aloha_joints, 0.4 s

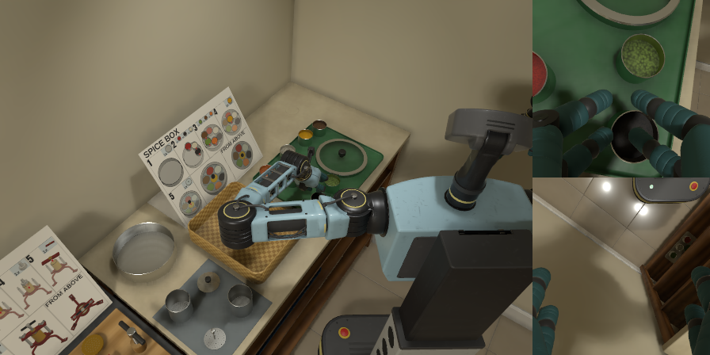R joints 0 111 22 128 120 -94 -46, 333 -298 1079, 0 0 -100, 0 100 0, 112, tips 19 -66 131, 19 66 131, -19 66 131, -19 -66 131. L joints 85 102 -100 137 -93 48 -80, 381 275 908, 37 -38 -85, -42 -88 21, 14, tips 19 15 131, 19 -15 131, -19 -15 131, -19 15 131. Torso joints 671. Base. Camera -553 445 1986, 67 0 -74, -1 -100 0
[1.492, 1.781, -1.750, 2.392, -1.632, 0.834, -1.390, 0.13, 0.019, 0.015, 0.131, 0.019, -0.015, 0.131, -0.019, -0.015, 0.131, -0.019, 0.015, 0.131, 0.006, 1.935, 0.390, 2.242, 2.100, -1.633, -0.811, 1.00, 0.019, -0.066, 0.131, 0.019, 0.066, 0.131, -0.019, 0.066, 0.131, -0.019, -0.066, 0.131, 0.671, 0.000, 0.000, 0.000]

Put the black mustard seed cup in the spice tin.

[1.434, 1.768, -1.805, 2.352, -1.680, 0.744, -1.420, 0.13, 0.019, 0.015, 0.131, 0.019, -0.015, 0.131, -0.019, -0.015, 0.131, -0.019, 0.015, 0.131, 0.006, 1.934, 0.390, 2.242, 2.100, -1.633, -0.811, 1.00, 0.019, -0.066, 0.131, 0.019, 0.066, 0.131, -0.019, 0.066, 0.131, -0.019, -0.066, 0.131, 0.671, 0.000, 0.000, 0.000]
